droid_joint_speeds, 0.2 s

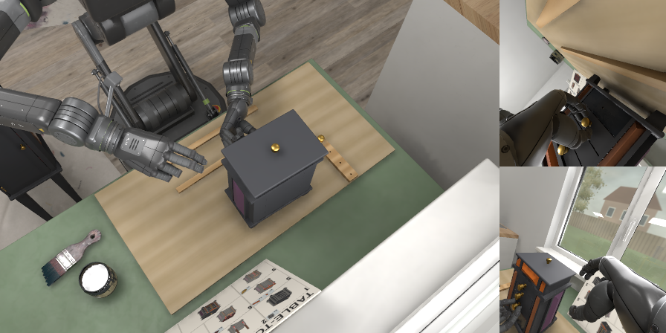R joints 97 58 -85 94 94 -26 17, 619 -189 1088, 35 50 -79, 79 29 53, 60, tips 15 9 125, 24 84 125, 7 84 126, -10 40 66, -22 39 59. L joints 31 11 -39 97 13 -30 -90, 608 -13 897, 100 0 1, -1 96 27, 19, tips 15 -30 124, 23 -64 125, 6 -64 125, -10 -40 65, -21 -39 58. Torso joints 255. Base. Camera 1002 -327 1887, -34 26 -90, 59 80 1

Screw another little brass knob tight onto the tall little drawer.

[0.00, 0.00, 0.00, -0.01, 0.00, 0.00, 0.00, 0.37, 0.000, 0.000, 0.000, 0.000, 0.000, 0.000, 0.000, 0.000, 0.000, 0.000, 0.000, 0.000, 0.000, 0.000, 0.000, -0.06, -0.03, 0.06, -0.04, 0.01, 0.18, 0.08, 0.80, 0.000, 0.000, 0.000, 0.000, 0.000, 0.000, 0.000, 0.000, 0.000, 0.000, -0.005, 0.003, 0.000, 0.000, 0.000, 0.000, 0.000, 0.000, 0.00]
